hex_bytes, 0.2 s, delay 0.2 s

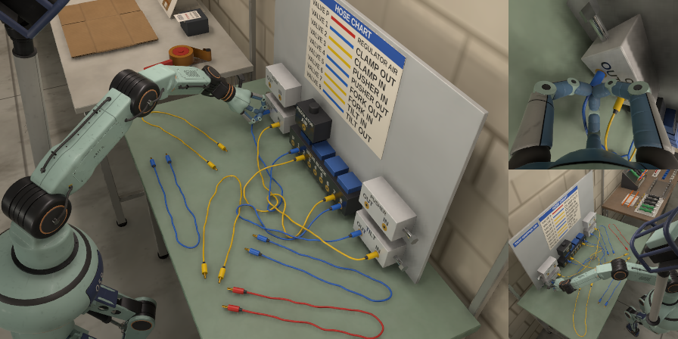R 23 1064 1383, 72 67 17, 53 -37 -76, 3, tips 0 -11 133, 7 3 130, -8 6 133. Base. Camera 1105, 0 70 72, 100 0 0

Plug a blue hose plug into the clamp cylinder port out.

82682C743800800800DC18007FE80C81281080A800800800800800800
